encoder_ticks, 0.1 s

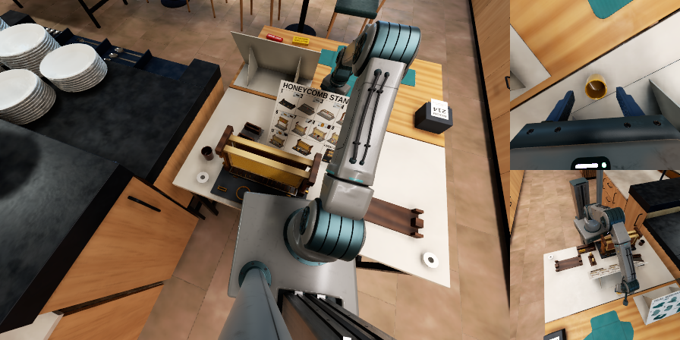R joints 9 56 1 76 -1 47 30, 677 -89 909, 1 0 -100, -61 -79 -1, 72. Torso joints 612. Base. Head 8 66. Camera -18 158 1600, 40 6 -91, 14 -99 0
2146,2691,2056,2912,2042,2584,2386,72,612,0,0,2048,2139,2798

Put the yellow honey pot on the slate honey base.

2150,2700,2054,2923,2041,2562,2382,72,612,0,0,2048,2137,2796
